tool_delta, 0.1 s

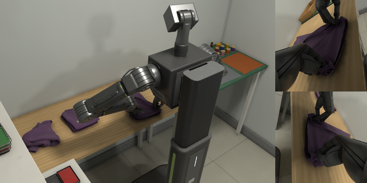R 169 1156 1404, 0 100 0, -100 0 10, 0, tips 12 43 100, 18 48 105, 3 48 105, -11 42 103, -23 43 92. L 26 1164 1334, 0 100 0, -24 0 -97, 0, tips 11 -55 94, 17 -36 102, 3 -37 101, -11 -39 102, -24 -40 91. Base. Camera 1181, 2 59 81, 100 -3 0

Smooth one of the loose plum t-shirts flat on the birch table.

R500501503t507527480i499477489m501488494r500500500l500500500 L500500500t506487490i498515491m501504497r500500500l500500500 B500500500
